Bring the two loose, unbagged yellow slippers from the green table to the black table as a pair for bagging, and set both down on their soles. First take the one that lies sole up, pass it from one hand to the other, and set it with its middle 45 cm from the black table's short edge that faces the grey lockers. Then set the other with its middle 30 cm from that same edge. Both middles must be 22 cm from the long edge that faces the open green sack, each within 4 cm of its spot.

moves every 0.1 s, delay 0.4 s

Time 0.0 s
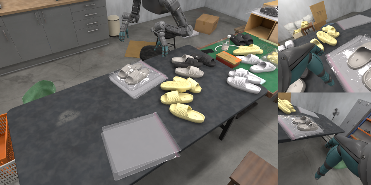C543 R470722687508598481461486409096t515488623i521606624m504606625r487607622e490712802 L548714607475596488444496583096t515512623i521394624m504394625r487393622e618698681

hold
Rt500499499i500502499
Rt500492497i500509496m500505498r500503499
Rt499485492i500518489m500512493r500509495
Rt501480487i500521486m500520486r500515490
Rt501484487i500514489m500514489r500516488
Rt500491492i500509492m500510492
Rm500506495r500508493
Rt500498497r500506495
Rt500499498
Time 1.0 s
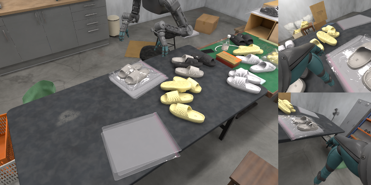C543 R470722687508598481461486409096t515473616i521621615m504619618r487616617e490712802 L548714607475596488444496583096t515512623i521394624m504394625r487393622e618698681

hold
R498501500500501499500e497499501
R495501501500503498500e491499502
R490502502501506497500e485498503
R486503502501508496500e480496504
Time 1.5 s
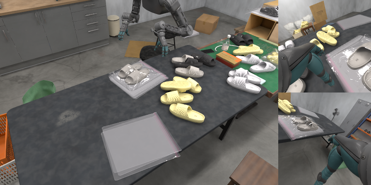C543 R470722687508598481461486409096t515463606i521630607m504630608r487630605e490712802 L548714607475596488444496583096t515512623i521394624m504394625r487393622e618698681

R481503503501511495500e475493505
R476504504501513495500e470491506
R471504506501516494500e466489507
R465502507501519493500e463486508
R459500509500521493500e461482509
